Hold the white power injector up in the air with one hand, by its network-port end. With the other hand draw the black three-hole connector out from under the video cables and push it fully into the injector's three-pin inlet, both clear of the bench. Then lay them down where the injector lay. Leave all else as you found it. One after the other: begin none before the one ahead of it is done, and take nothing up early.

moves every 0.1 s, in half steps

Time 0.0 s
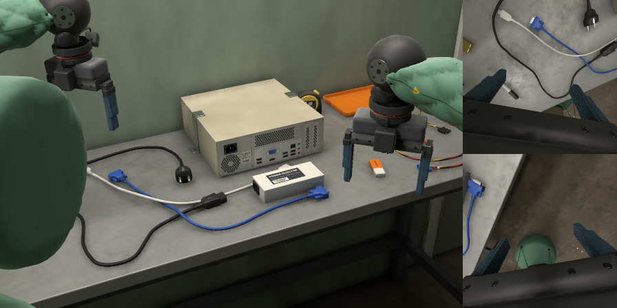C530 R556626438500600500592500460110e625590333 L422609477500600500592500460110e303572439

R501498498500500500493 L501496498
R498498504500502500500
R493500512500506500485
R489502530500514500500 L499498497
R482502551500522500493
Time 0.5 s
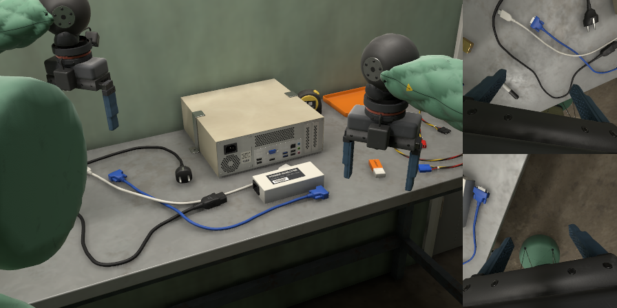C530 R555627442500600500588500453088e624590337 L422609477500600500592500460110e303572439

R474504570500530500500
R468506581502534501492
R467506584502536501500
R469504583503536499500e453496584
R469504583501536498500e449492584
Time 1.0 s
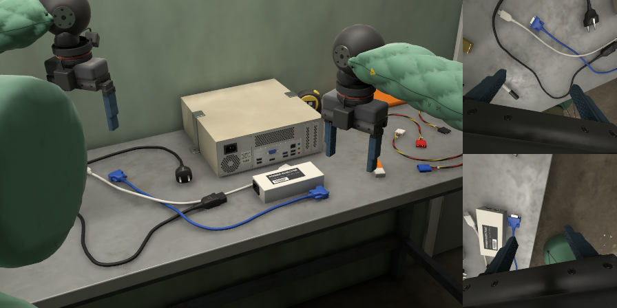C530 R547629465500600499569500428080e615589356 L422609477500600500592500460110e303572439

R468504585503536499500
R465512583502536501500 L502496496
R460524580502536501500
R456538565503532499500
R457546547503526499500
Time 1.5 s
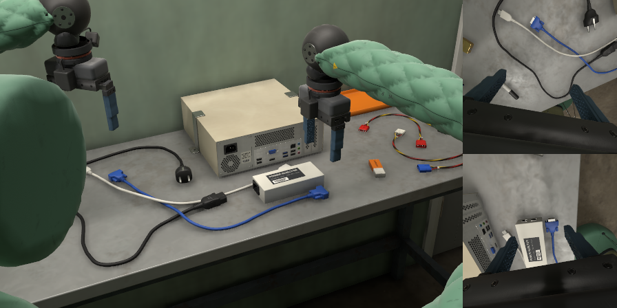C530 R536636485500600500544500410080e602589375 L422609477500600500592500460110e303572439

R464544529502520501500
R475530514502512501500
R486516504
R496504500500502500500
hold
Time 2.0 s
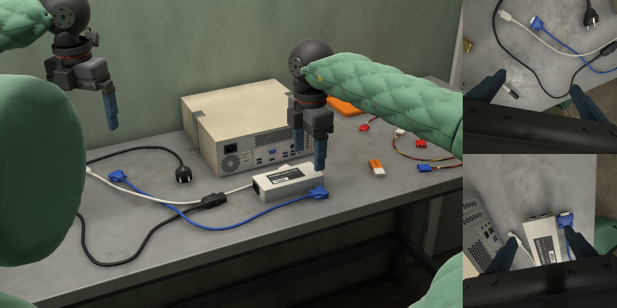C530 R531642489500600500536500407080e598593380 L422609477500600500592500460110e303572439

hold
hold
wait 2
R503496495
R504494493
hold
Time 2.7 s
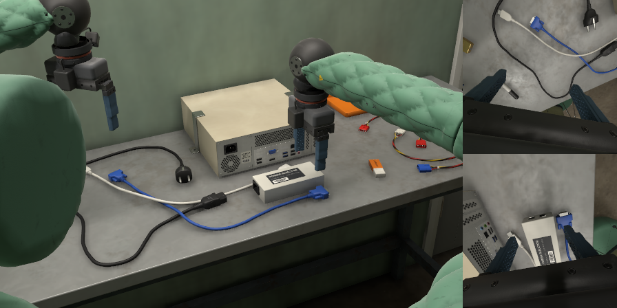C530 R532642488500600500536500407080e598593380 L422609477500600500592500460110e303572439

hold
hold
R499508497
R499520497
R499534497501500498500
R498542499
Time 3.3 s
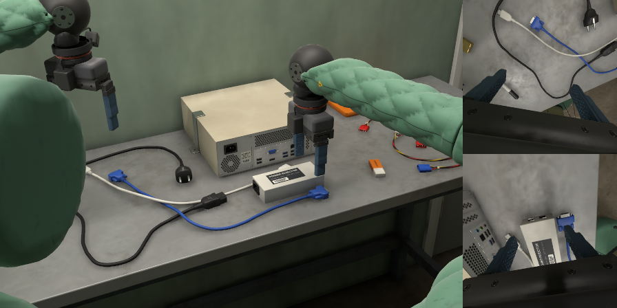C530 R531646488500600500536500407080e598595380 L422609477500600500592500460110e303572439

R499538497
R501526498
R502512496
hold
hold
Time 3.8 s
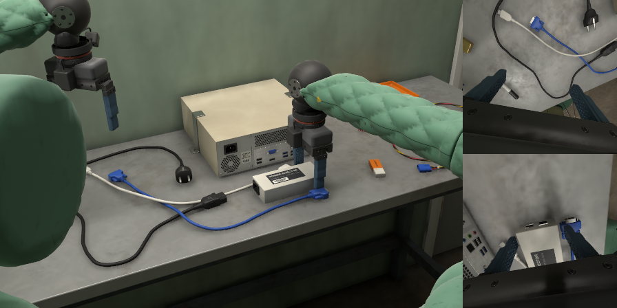C530 R531653488501600500536500407080e598598380 L422609477500600500592500460110e303572439

R499496497502500501460
R501496498502500501460
R501498498500500500460
R501498498500500500460
R499498497500500500490
R501498498500500500490
